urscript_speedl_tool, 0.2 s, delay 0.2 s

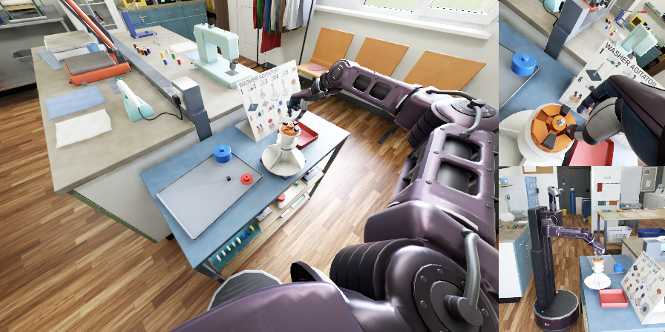R 165 371 532, -10 99 -6, -65 -2 76, 10, tips 13 23 104, 13 56 106, 6 36 62, -8 34 54, -18 34 49. Base. Head -22 51. Camera 1421, 0 78 62, 100 0 0

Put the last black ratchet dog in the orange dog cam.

speedl(in_tool([0.219, 0.046, 0.194, 0.00, -0.05, 0.28]), a=5)
rq_move(221)
set_thumb([0.000, 0.000, 0.000])
set_index([0.000, 0.000, 0.000])
set_middle([0.000, 0.000, 0.000])
set_ring([0.000, -0.002, 0.007])
set_little([-0.004, -0.005, 0.007])
set_base([0.000, 0.000, 0.00])
set_head([0.00, 0.00])
